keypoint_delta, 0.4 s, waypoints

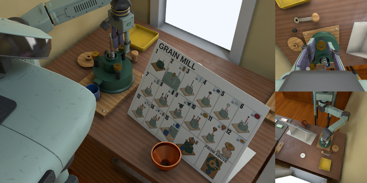R -62 859 1045, 0 100 0, 66 0 -75, 38. Base. Camera 1004, 0 73 68, 100 1 0

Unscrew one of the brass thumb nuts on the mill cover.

R501500500514500484486500516 B500500500
